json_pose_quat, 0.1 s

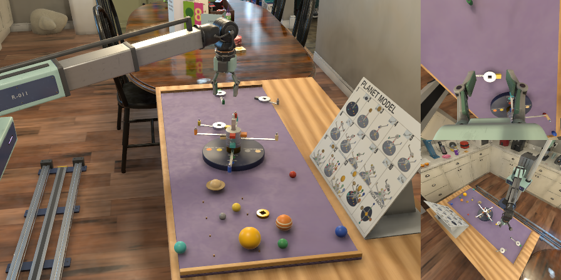R 872 303 118, 0 -1 -100, 92 -39 0, 62. Camera 594 -1371 819, 12 88 -47, 99 -14 -2
{"arm": {"position": [0.872, 0.303, 0.118], "rotation": [0.002, 0.834, 0.552, -0.002], "gripper": 0.062}}

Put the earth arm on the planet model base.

{"arm": {"position": [0.876, 0.373, 0.102], "rotation": [0.000, 0.846, 0.534, -0.001]}}
